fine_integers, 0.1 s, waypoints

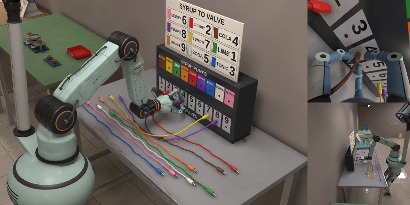R 651 58 74, 98 -1 -21, 10 -86 49, 30, tips 0 -23 133, 19 11 133, -20 12 133. Base. Camera -477 -1204 1101, 52 68 -52, 79 -61 0
65145,5796,7395,21370,5712,17275,2958,0,-2333,13309,1926,1127,13260,-1957,1157,13261,0,0,0

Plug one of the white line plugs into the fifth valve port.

62756,5753,10443,21371,5704,17274,2992,0,-2334,13337,1930,1171,13278,-1945,1117,13306,28,18,1
